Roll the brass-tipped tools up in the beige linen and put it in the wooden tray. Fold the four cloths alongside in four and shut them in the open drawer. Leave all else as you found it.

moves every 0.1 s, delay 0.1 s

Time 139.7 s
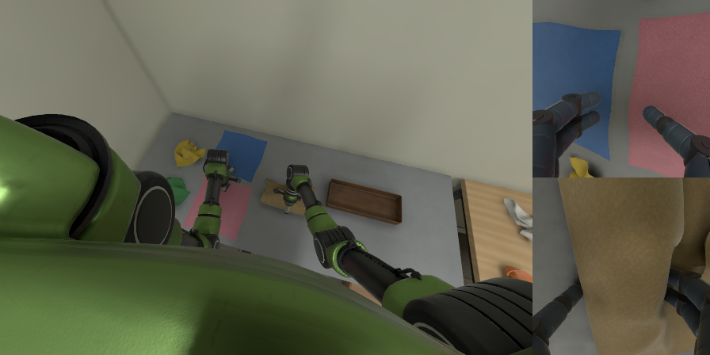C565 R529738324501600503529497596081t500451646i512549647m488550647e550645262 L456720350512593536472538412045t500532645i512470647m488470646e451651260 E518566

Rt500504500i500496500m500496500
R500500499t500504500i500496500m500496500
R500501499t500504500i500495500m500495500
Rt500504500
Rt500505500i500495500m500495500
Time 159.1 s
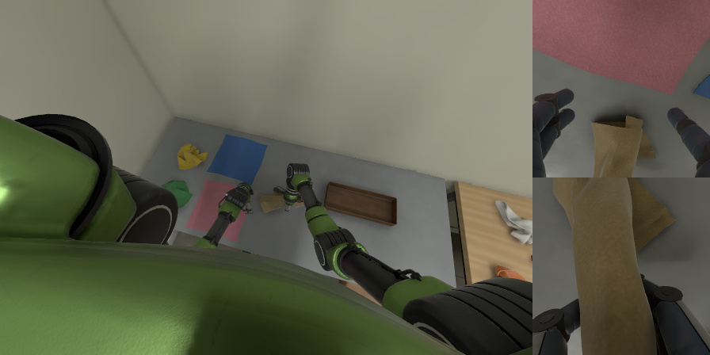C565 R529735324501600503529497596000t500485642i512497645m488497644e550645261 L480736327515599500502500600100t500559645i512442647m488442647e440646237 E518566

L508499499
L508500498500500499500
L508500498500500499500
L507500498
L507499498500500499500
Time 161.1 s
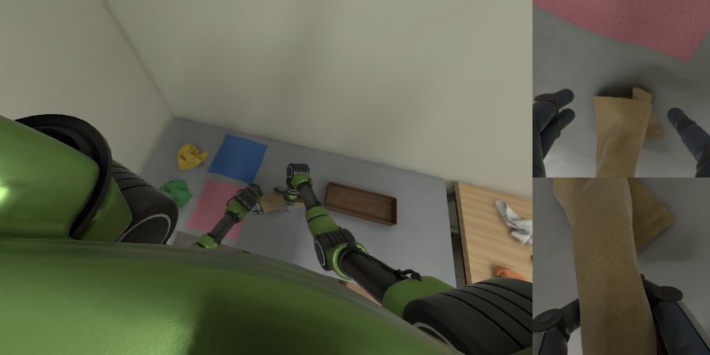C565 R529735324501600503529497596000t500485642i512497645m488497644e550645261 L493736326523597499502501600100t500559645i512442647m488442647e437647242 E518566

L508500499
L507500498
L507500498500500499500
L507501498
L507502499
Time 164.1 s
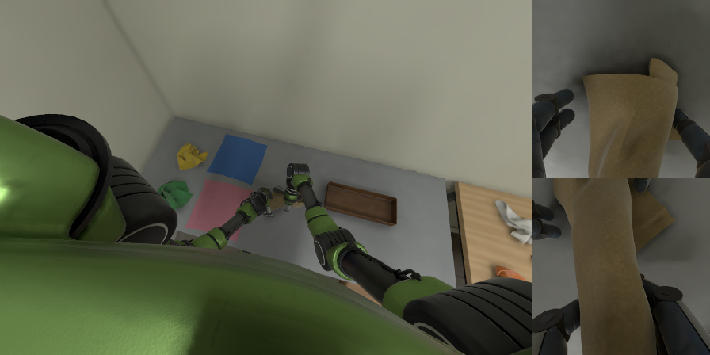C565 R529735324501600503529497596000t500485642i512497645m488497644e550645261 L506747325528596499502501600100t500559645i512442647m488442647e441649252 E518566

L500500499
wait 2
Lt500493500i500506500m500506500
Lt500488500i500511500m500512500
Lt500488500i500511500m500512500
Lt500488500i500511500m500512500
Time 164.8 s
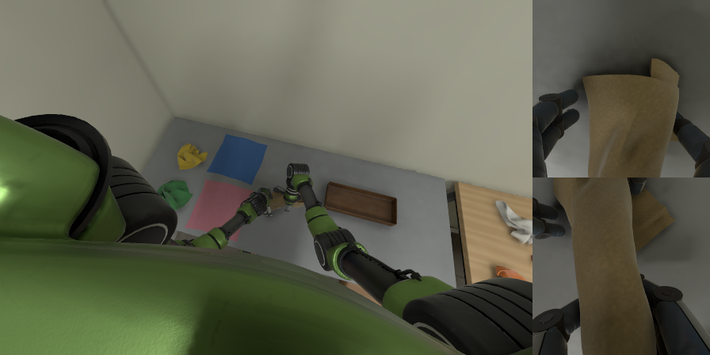C565 R529735324501600503529497596000t500485642i512497645m488497644e550645261 L506747325528596499502501600085t500551646i512449647m488450647e441649252 E518566

Lt500488500i500511500m500512500
Lt500488500i500511500m500512500
Lt500488500i500512500m500512500
Lt500488500i500512500m500512500
Lt500488500i500512500m500512500
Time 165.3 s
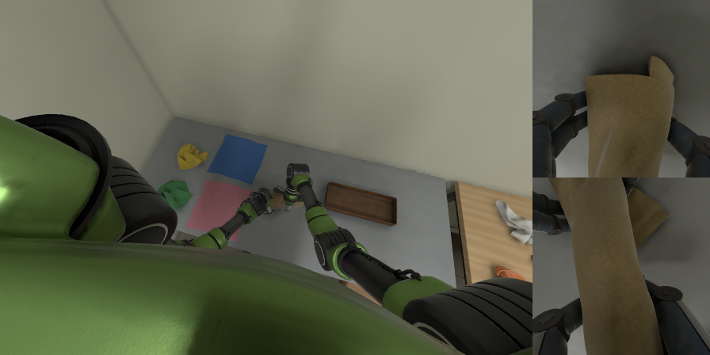C565 R529735324501600503529497596000t500485642i512497645m488497644e550645261 L506747325528596499502501600049t500533646i512466647m488468647e441649252 E518566

Lt500487500i500513500m500513500
Lt500487500i500513500m500513500
Lt500486499i500514499m500514499
Lt500497499m500510499
Lt500492497i500508497m500508497
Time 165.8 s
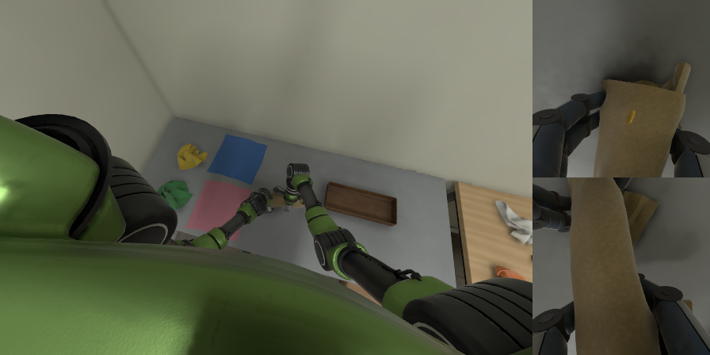C565 R529734324501600503529497596000t500485642i512497645m488497643e550645261 L506747325528596499502501600024t500519646i512479648m488479648e441649252 E518566

Lt500485494i500512496m500513495
Lt500480492i500515494m500517493
Li500514495m500517494
Lt500484494i500513496m500516495
Lt500489496i500509497m500512496
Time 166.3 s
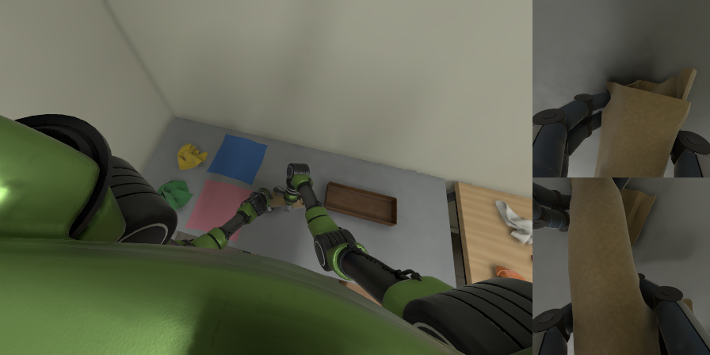C565 R529734324501600503529496596000t500485642i512497645m488497643e550645261 L506747325528596499502501600020t500517645i512481647m488480648e441649252 E518566

Lt500492498i500507498m500510497
hold
Lm500510497
Lt500490496i500509497m500511496
Lt500488496i500510497m500512496
Lt500486495i500511496m500514495
Lt500490497i500508497m500511496
Lt500492498i500508498m500510497
hold
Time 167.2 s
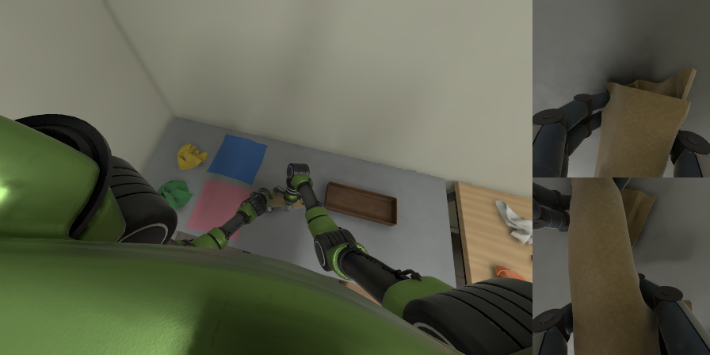C565 R529734324501600503529496596000t500485642i512497645m488497643e550645261 L506747325528596499502501600021t500517645i512480647m488479648e441649252 E518566

hold
Lt500490496i500509497m500511496
Lt500491497i500508498m500510497
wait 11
R500500499 L500498499501500500500
R500500499500499501500 L500497500
R501501499 L500496500
R501501498500499502500 L500495500501500501500
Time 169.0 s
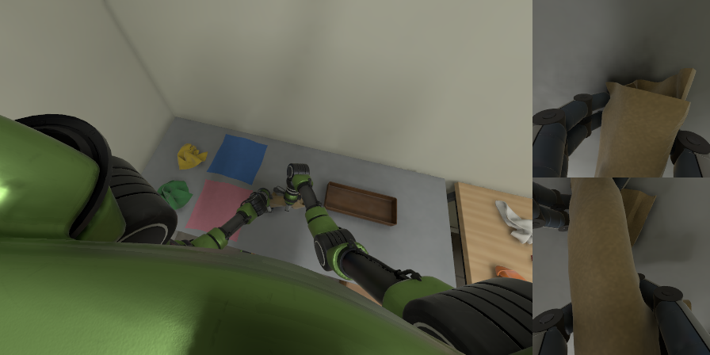C565 R529735324501600504528496596000t500485642i512497645m488497643e550645261 L506747325527596499502500600021t500517645i512480647m488479648e441649252 E518566

R501502498 L500494500t500490497i500509497m500512496
R500502498500500502500 L500493500500501501500t500488496i500511497m500513496
R500502498 L500493500500501501500t500487495i500512496m500514495
R500502498500499502500 L500493500t500485494i500513495m500516494
R500502498501499502500 L500493501501500501500t500484493i500514495m500517494
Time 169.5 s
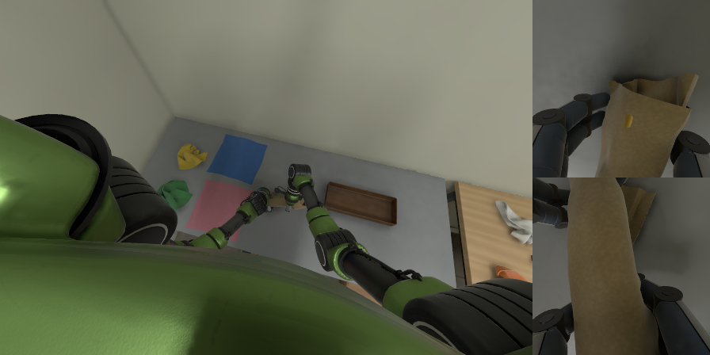C565 R530735324498600504528497596000t500485642i512497645m488497643e551645261 L505745325526597499503500600021t500517645i512480647m488479648e440649251 E518566

R500502498 L500492501t500483493i500515495
R500502498 L501493501501500501500
R500502498500499501500 L501494500
hold
hold
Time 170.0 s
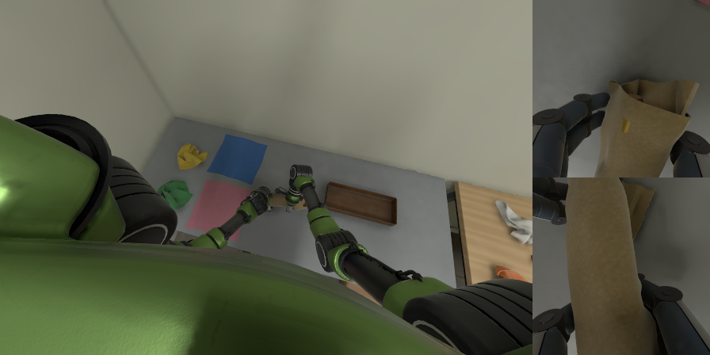C565 R530736324496600505527497596000t500485642i512497645m488497643e551646260 L505743325524597500503500600020t500517645i512480647m488479648e440649251 E518566

hold
hold
L502497500
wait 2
L502497500500500500500
L502497500500500501500t500486495i500512496m500516495
L503497501500501502500t500488496i500511497m500514495
L503497501501501504500t500490497i500509498m500513496
L503497500501501505500t500491497m500512496
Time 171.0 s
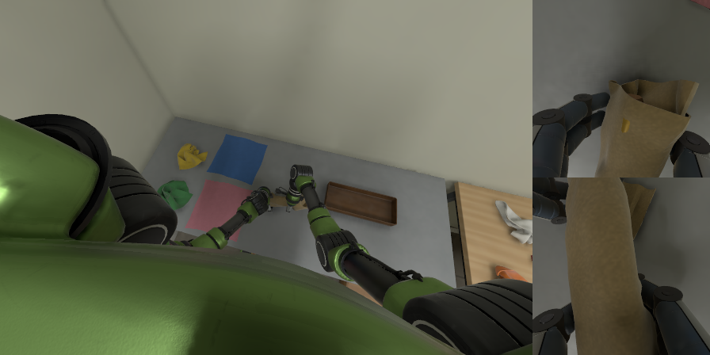C565 R530736324495600504527497596000t500485642i512497645m488497643e551646260 L505743325522598499504500600021t500517645i512480647m488479648e440649251 E518566

L503497500500500505500i500508497m500511496
L502497500500500505500t500492497
L502497500500500505500i500507498m500510497
L503498500501501505500t500493498
L503498500500501505500
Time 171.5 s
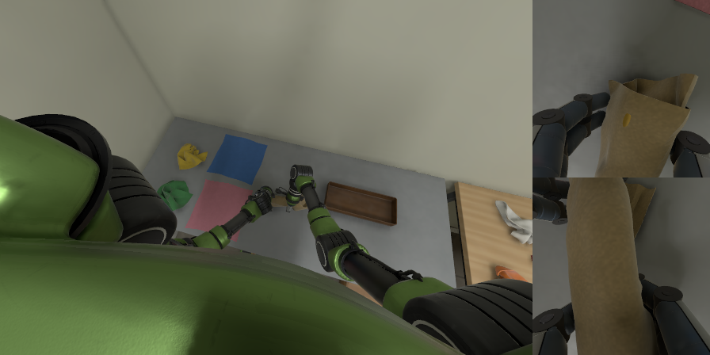C565 R530736324495600504527497596000t500485642i512497645m488497643e551646260 L505743325514599499505500600021t500517645i512480647m488479648e441649254 E518566

L502498500500501505500
L502498499500500504500
Lm500509497
hold
Li500506498
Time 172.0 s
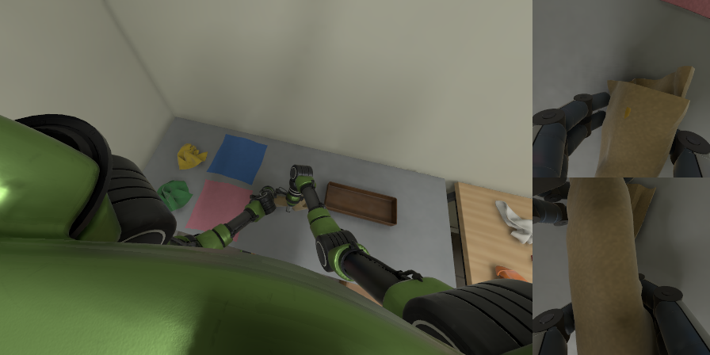C565 R530736324495600504527497596000t500485642i512497645m488497643e551646260 L505743325508600499505500600021t500518646i512480647m488479648e442650256 E518566

hold
hold
hold
Lt500493498
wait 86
L501498500
R500499499500501500500 L501497500501501501500
R500499498500502501500 L501496500501502502500
R500499498501502503500 L501495500501502503500
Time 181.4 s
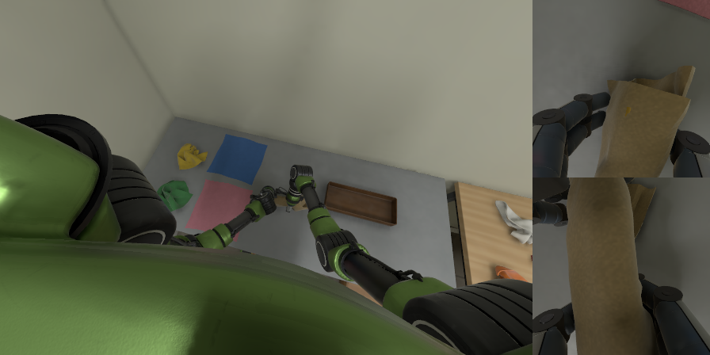C565 R530736324495600504528497596000t500485642i512497645m488497643e551646260 L505743325507600500506500600021t500518646i512480647m488479648e442650256 E518566

R501499497501503504500 L502493501501503504500
R501499497501503505500 L502492501501503505500
R501498497501503505500 L502492501501503505500
R500498498501503505500 L502492501501503505500
R500498497501503505500 L502492501501504505500
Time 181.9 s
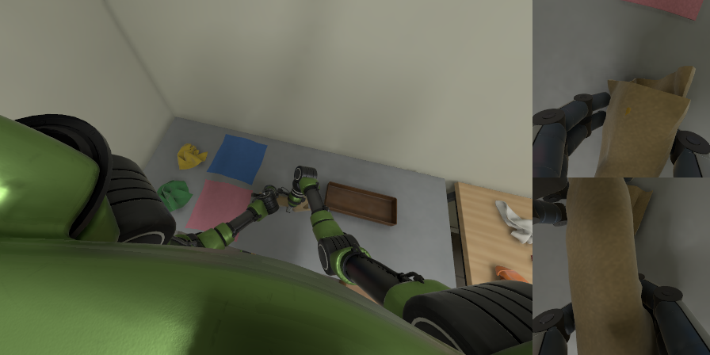C565 R530736323488599506532498595000t500485642i512497645m488497643e553647257 L505740326500600501510499599021t500518646i512481647m488479648e443650257 E518566

R501498497501503505500 L502492501501504505500
R501498497501503505500 L502492501501504506500
R501498497501503505500 L502492501501503506500
R501499497500504505500 L501492501501503506500
R500499497500504505500 L501493501501503505500
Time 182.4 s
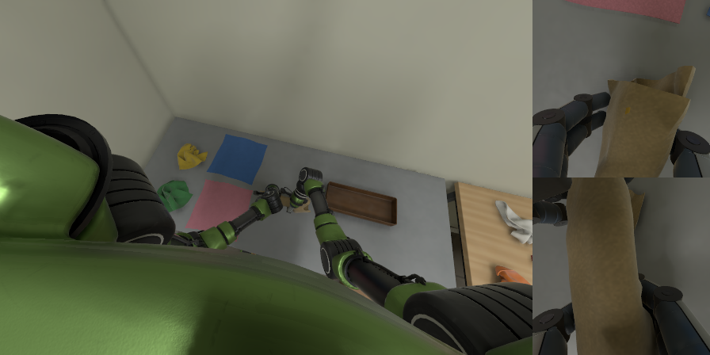C565 R530735322481598509537499593000t500485642i512497645m488497643e554647254 L505738327492600502515499599021t500518646i512481647m488479648e444650258 E518566

R500498497501503505500 L501493501501504505500
R501498497501503505500 L501493501501504505500
R501498497501503505500 L501492501501504505500
R501498497501503505500 L501492501501503505500
R501498497501503505500 L501493501501503505500
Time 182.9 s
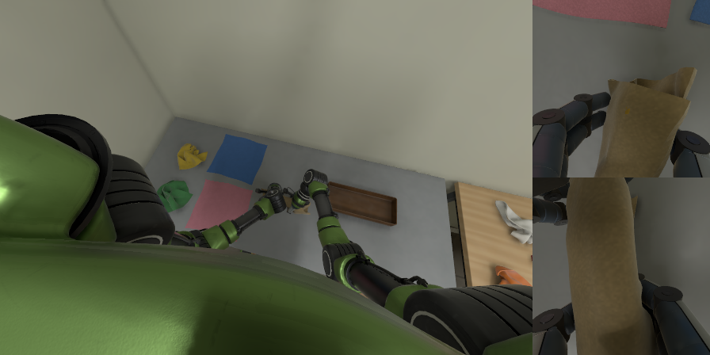C565 R530735322474596511542501591000t500485642i512497645m488497643e556648252 L505735328485599504521499598021t500518646i512481647m488479648e445650260 E518566

R501498497501503505500 L501493500501503506500
R501498497501503505500 L500493500501504506500
R501498497501503505500 L500493501501504506500
R501498497501503505500 L500494501501503505500
R501499497500503504500 L500494501501503504500
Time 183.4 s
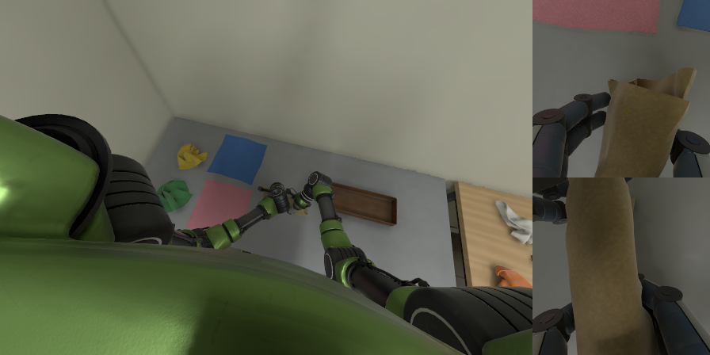C565 R531734321468594514546503589000t500485642i512497645m488497643e556649250 L506733328478597506525500597021t500518646i512481647m488479648e446650261 E518566

R501499498500502503500 L499496500501502503500
R501499498500501502500 L499497500
hold
hold
hold
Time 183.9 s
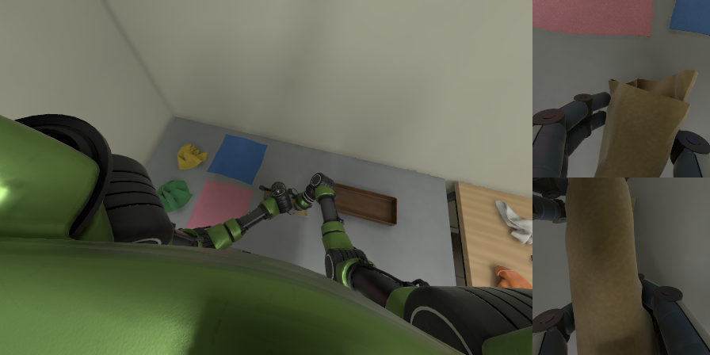C565 R531734321465592515548504588000t500485642i512497644m488497644e557649249 L506731329475597507528500596021t500518646i512481647m488479648e447651261 E518566

R501499498500500500500
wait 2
B500497500
B500487500
B500473500
B500460500
B500451500
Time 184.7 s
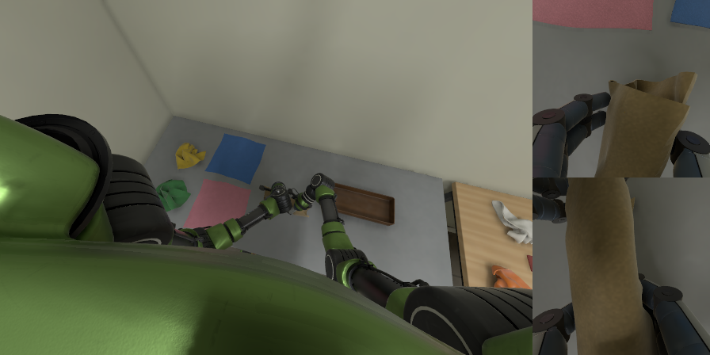C565 R533734320465593515548504588000t500485642i512497644m488497643e560649247 L508732328476597507528500596021t500518646i512481647m488479648e451650260 E518566

B500445500
B500443500
B500445500
L495500500500500500500 B500451501
L495500500 B500460501
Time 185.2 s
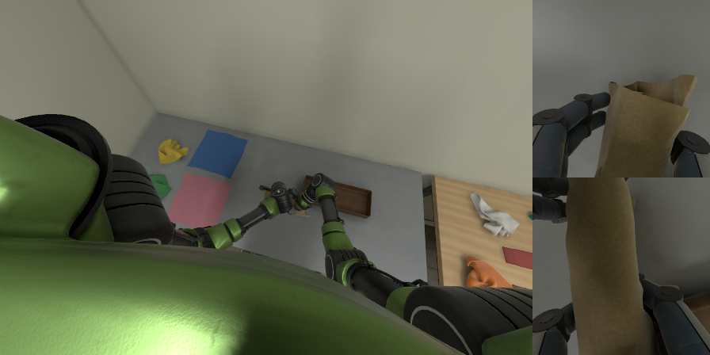C565 R530734321464592515548504588000t500485642i512497644m488497644e557649248 L505731329475596508528500596021t500518646i512481647m488479648e448651261 E518566

B500471500
B500485499
hold
hold
hold
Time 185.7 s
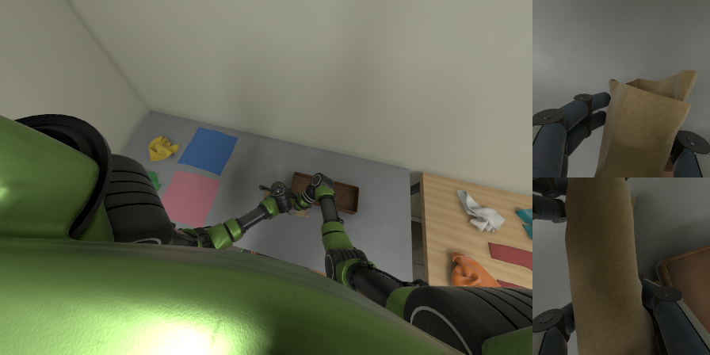C565 R529734321464592515548504588000t500485642i512497644m488497644e555649249 L505731329474596508528500596021t500518646i512481647m488479648e445651262 E518566

hold
hold
hold
hold
hold
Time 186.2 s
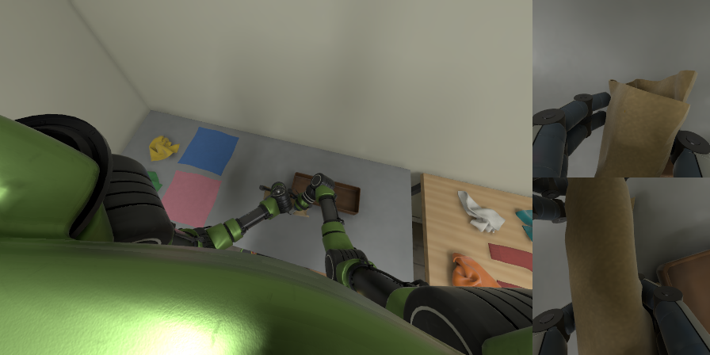C565 R531734321465592515548504588000t500485642i512497644m488497644e557649248 L506731329475596507528500596021t500518646i512481647m488479648e447651261 E518566

hold
R499499499500500500500 L498500499
L499499499
R500499499 L500499499
hold
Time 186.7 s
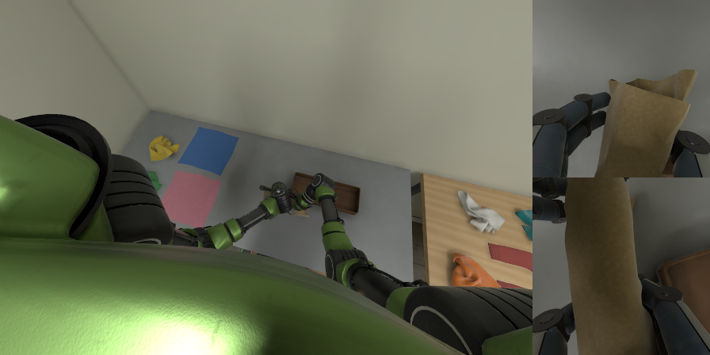C565 R531734321464592515548504587000t500485642i512497644m488497644e557649248 L506731329475596507528500596021t500518646i512481647m488479648e448651261 E518566

hold
R501499498 L501500499
R503499497 L502500498
R506499495501500499500 L506499495501500500500
R510499493 L510499493502500499500
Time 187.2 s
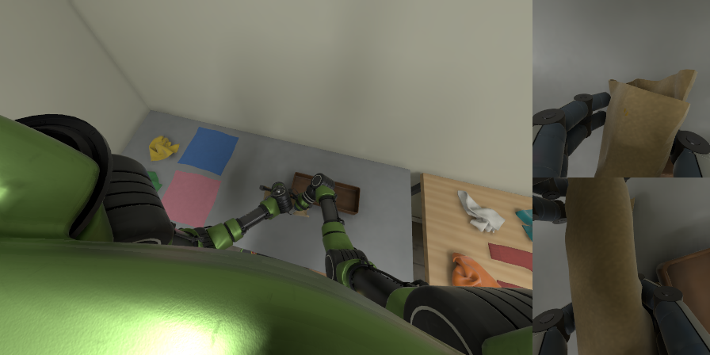C565 R531734321464592515548504587000t500485642i512497644m488497644e557649248 L507732328475596507528500596021t500518646i512481647m488479648e448651262 E518566

R514499490502500499500 L514499490
R517498489 L517499489502500499500
R519499489503500499500 L519498488503500499500
R520499489 L520499488503500499500
R521499489503500499500 L520499488503500499500
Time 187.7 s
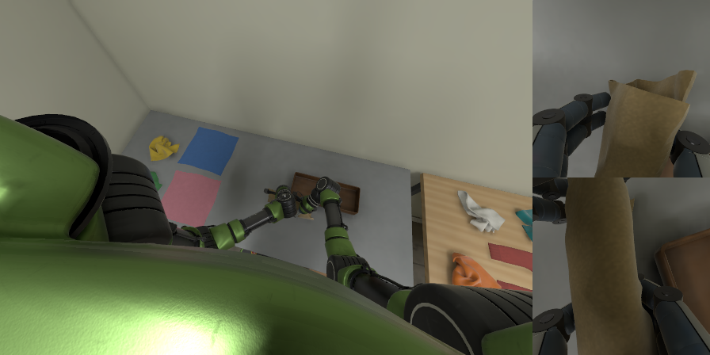C565 R537734317465592518548502587000t500485642i512497644m488497644e558650243 L512731325475596510528497596021t500518646i512481647m488479648e449651263 E518566

R520499489503499499500 L520499489503500499500
R520499489503499499500 L521499489503500499500
R520499490503500498500 L521499489503500499500
R520500489503500498500 L521499489503500499500
R521499490503500498500 L521499490503500499500
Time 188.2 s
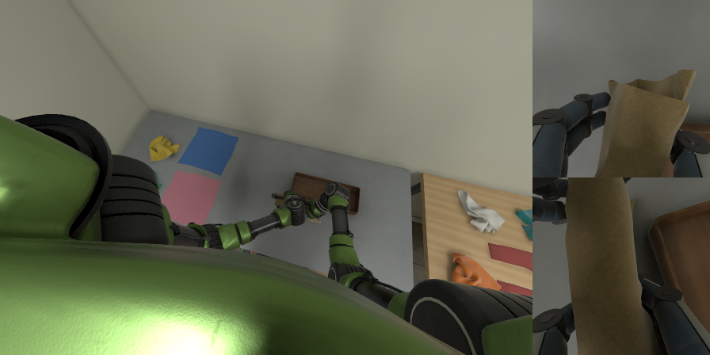C565 R545734313466592522548497588000t500485642i512497644m488497644e558650238 L521731321477596514528493596021t500518646i512481647m488479648e453651265 E518566

R521499490503500499500 L521499490503500499500
R520499491503500499500 L521499491503500499500
R521499491503500499500 L521499491503500498500
R521500491503500498500 L521499491503500498500
R521500491503500498500 L521499491504500498500
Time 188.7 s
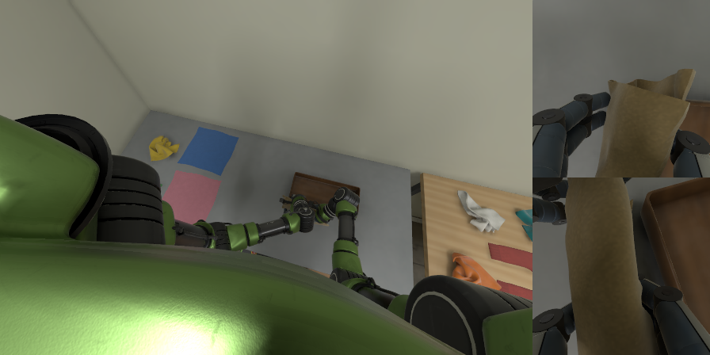C565 R554734310467591526548492587000t500485642i512497644m488497644e557651234 L530731317478596519528488595021t500518646i512481647m488479648e459650267 E518566

R520500491504500498500 L521499491504500499500
R521499492504500498500 L521499492504500499500
R521499492504500498500 L522499492504500499500
R521500496 L522500496
R520500501502500499500 L521500501502500499500
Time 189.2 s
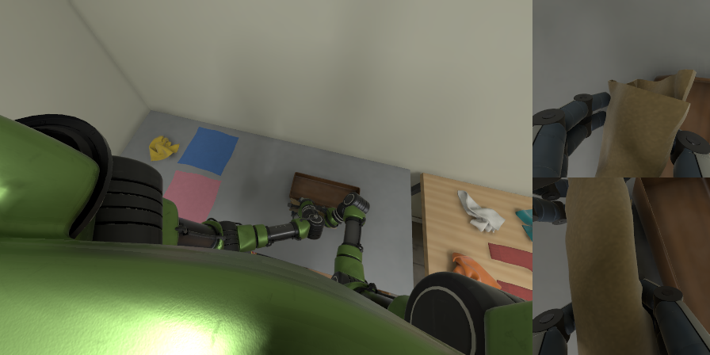C565 R564734307469590532548486586000t500485642i512497644m488497644e556651231 L540731314480595525528481594021t500518646i512481647m488479648e469649268 E518566

R520501506 L520500506
R518501510 L519501510501500499500
R516501514501499499500 L516501514
R513500517 L513500517501500499500
R510500519 L510499519
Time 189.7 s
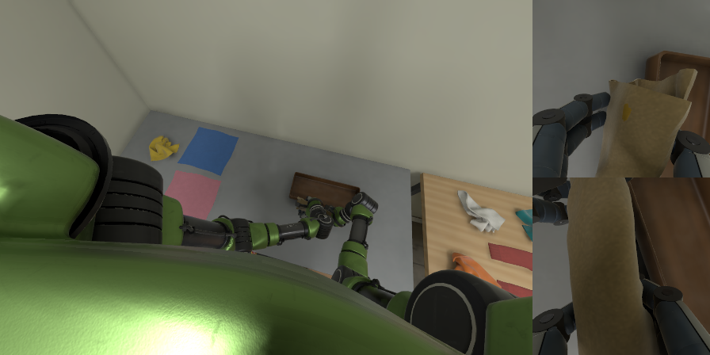C565 R572735309469589533548485586000t500485642i512497644m488497644e559651235 L547732317480594526528480594021t500518646i512481647m488479648e476647270 E518566

R507499520500500499500 L508499520
R506499521 L507499521
R506499522 L506499521
R506499522 L506499521
R506499521 L506499521
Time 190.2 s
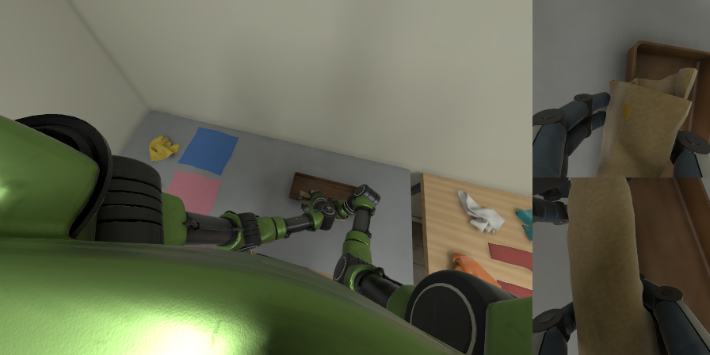C565 R576735319470589533548484586000t500485642i512497644m488497644e564649246 L551733326480594526528479594021t500518646i512481647m488479648e484644274 E518566

R506499521 L506498522
R506499521 L506499521
R505499521 L506499521
R506499521 L506499521
R506499521 L506498522
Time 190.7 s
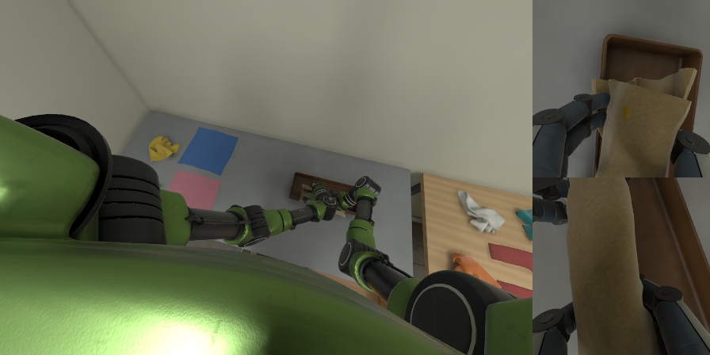C565 R579735327470589533548484586000t500485642i512497644m488497644e568647253 L554733334480594526528480594021t500518646i512481647m488479648e489642277 E518566

R506499521 L506498521
R505498520 L506498520
R504498518 L505498518
R503498514 L504498514
R502499510 L502498510
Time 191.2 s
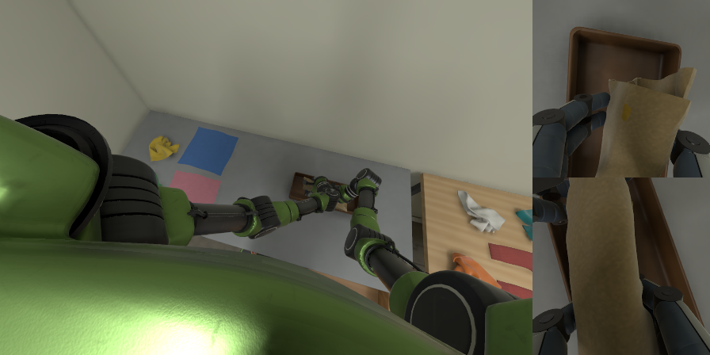C565 R582735336470589533548484586000t500485642i512497644m488497644e573642264 L557733344480594526528479594021t500518646i512481647m488479648e496636284 E518566

R501499505 L501498505
L500498502
hold
hold
hold
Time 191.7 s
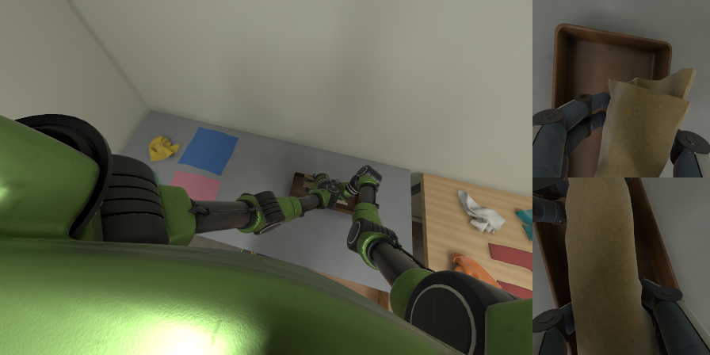C565 R583735339470589533548484586000t500485642i512497644m488497644e574641267 L558733346481594526527479594021t500518646i512481647m488479648e498635285 E518566

hold
hold
L498498499
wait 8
L498499500
R499499499
R499500499 L498500500
R499501499e501502502 L499501499e502502501
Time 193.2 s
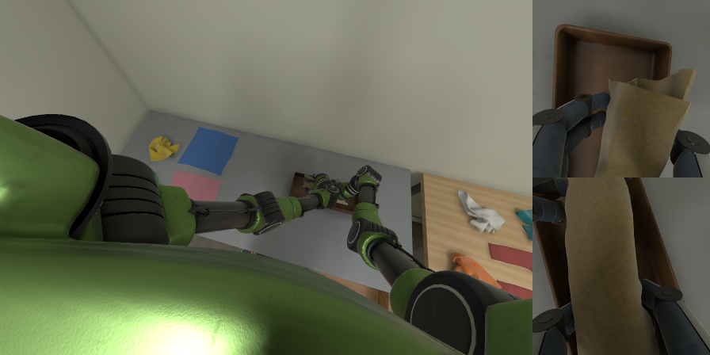C565 R583735339470589533548484586000t500485642i512497644m488497644e574641267 L558733346481594526528479594021t500518646i512481647m488479648e498635285 E518566

R499502499e500503502 L499502499e501503501
R499502499e500504501 L499502499e501504501
R499503499e501504502 L499502500e501504501
R499503499e501504502 L498503500e501504501
R499504499e501504502 L498504499e501504501
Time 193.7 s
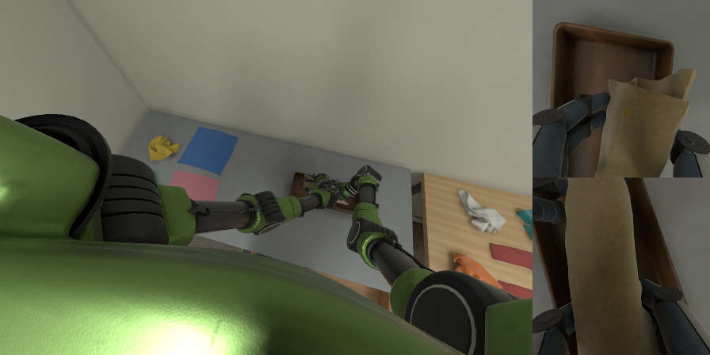C565 R583735339470589533548484586000t500485642i512497644m488497644e574642267 L558733346481594526527479594021t500518646i512481647m488479648e498636285 E518566

R499504499e501505502 L498504499e501505501
R499505499e501505502 L498505499e501505501
R499505499e501506502 L499505499e501505501
R499505499e501506502 L499505499e502505501
R499505499e501506502 L499505500e501505501
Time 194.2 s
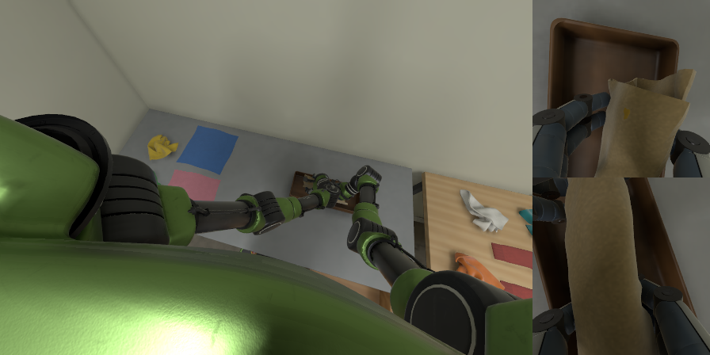C565 R583735339470589533548484586000t500485642i512497644m488497644e574641267 L558733346481594526527479594021t500518646i512481647m488479648e498635285 E518566

R499505499e501506502 L499505500e501506501
R499505499e501506502 L498505500e501506501
R499505499e501505502 L498505499e501506501
R499505499e501505502 L498505499e501505501
R499505499e501505502 L499504499e501505501
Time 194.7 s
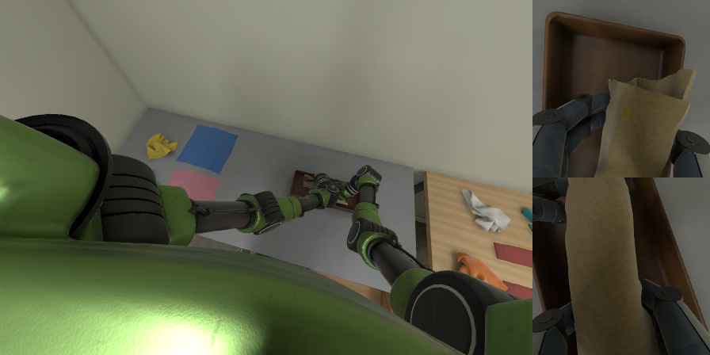C565 R583735339470589533548484586000t500485642i512497644m488497644e574642267 L558733346481594526527479594021t500518646i512481647m488479648e498636285 E518566

R499504499e501505502 L499504499e501505501
R499504499e501505502 L499504500e501504501
R499504499e501504502 L498504499e501504501
R499503499e501504502 L498503500e501503501
R499502499e501503502 L498502499e501503501
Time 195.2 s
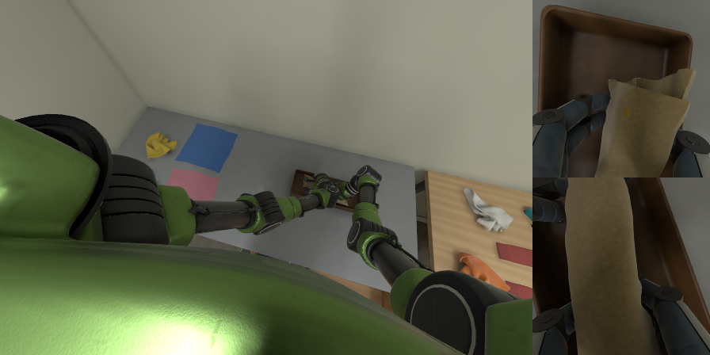C565 R583735339470589533548484586000t500485642i512497644m488497644e574641267 L558733346481594526527479594021t500518646i512481647m488479648e498635285 E518566

R499502499e501503502 L499502499e501502501
Re501502502 Le501502501
R499501499 L499501499
hold
hold
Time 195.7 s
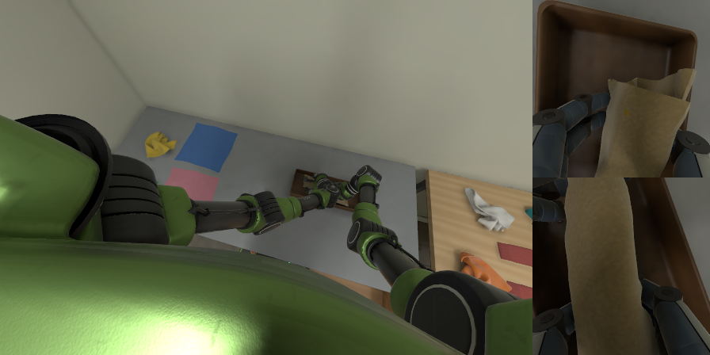C565 R583735339470589533548484586000t500485642i512497644m488497644e574641267 L558733346481594526527479594021t500518646i512481647m488479648e498635285 E518566

hold
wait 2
R498500499t500518491i500487491m500488493 L499499500t500496498i500504499m500506498
Rt500502499i500508500m500509501 L499500500t500505500i500495500m500497499
Rt500485503i500528502m500525503 Lt500515500i500487500m500489499
Rt500479503i500534502m500531503 L499500500t500517500i500486500m500487499
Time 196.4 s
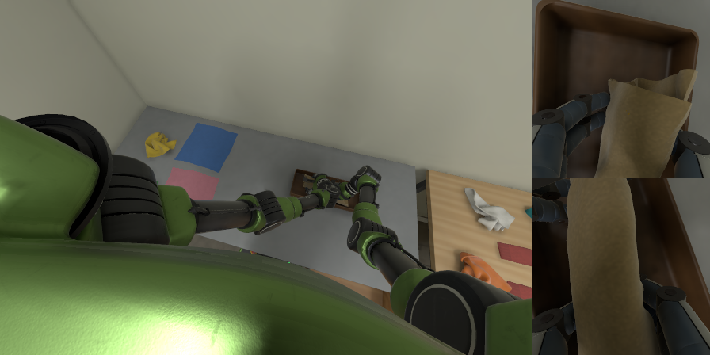C565 R582736339470589533548484586000t500486642i512501644m488501644e574641267 L558733346481594527528479594025t500520646i512479647m488477647e498635285 E518566

Rt500477503i500533501m500530502 Lt500514500i500489500m500489500
Rt500482501i500525499 L498501500t500506500m500494500
Rt500486501i500517498
Rt500489501i500502500 L499501501
R499501498t500496501i500499501m500499500
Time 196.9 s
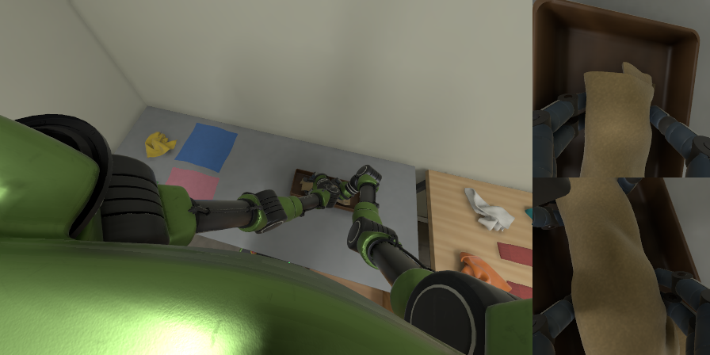C565 R583735339470589533548484586059t500462645i512542645m488534647e574641267 L558734346481594527527479594053t500536646i512466647m488465647e499634286 E518566

Rt500509499i500491501m500492499
Rt500520496i500485499m500485497
Rt500528492i500480496m500480495
Rt500520495i500485497m500485497
Rt500509499i500493499m500490499
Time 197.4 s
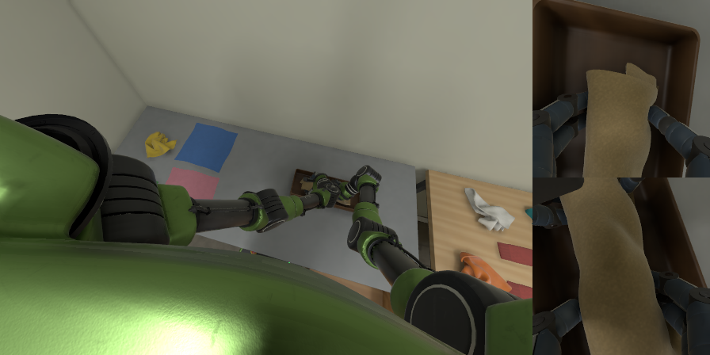C565 R583735339470590533548484586027t500480641i512525644m488524645e574641267 L558734347481594527527479594054t500536646i512466647m488465647e500634286 E518566

Rt500502502i500499501m500492500
Rt500498502i500502501m500495500
Rt500500501i500501501 Lt500497499
hold
Rt500501501i500501501 Lt500497499
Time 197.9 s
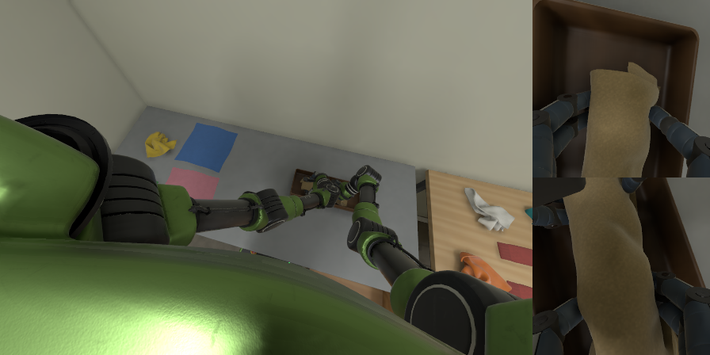C565 R583735339470590533547484587030t500477644i512525645m488523646e574641267 L558734347481594527528479594055t500537646i512465647m488465647e500634286 E518566

Rt500500501i500501501m500497500
Lt500497500
Ri500501500
hold
hold
Rt500501500
hold
hold
hold
hold
Rm500498500
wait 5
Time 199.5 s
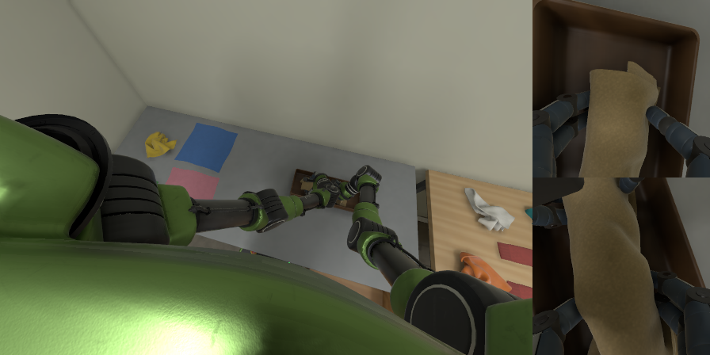C565 R583735339470590533548484586032t500476645i512526646m488523647e574641267 L558734347481594527527479594053t500535645i512465647m488465647e500634286 E518566

hold
hold
hold
Lt500499501
hold
Lt500499500
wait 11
Lt500498499
hold
hold
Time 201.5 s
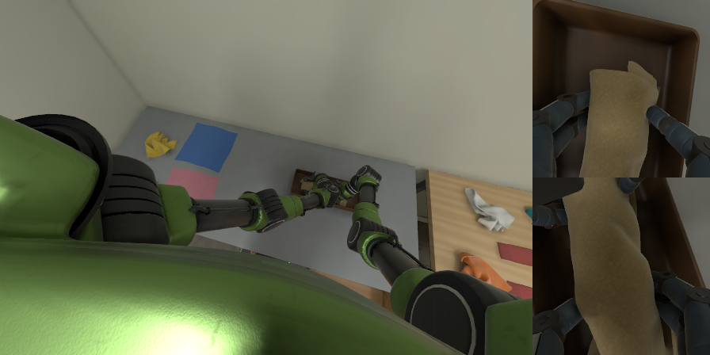C565 R583735339470590533548484586032t500476645i512526646m488523647e574641267 L558734347481594527527479594054t500536646i512465647m488465647e500634286 E518566

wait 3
Lt500499500
hold
hold
R499499500t500498500i500502500m500500499 L499497499t500508501i500492500m500492500
R499498500t500490501i500509501m500509500 L499496499t500513501i500489500m500489500
R499497500t500481501i500516501m500519500 L499495499t500514500
R499496499t500480500i500517500m500521500 L498495499t500507500
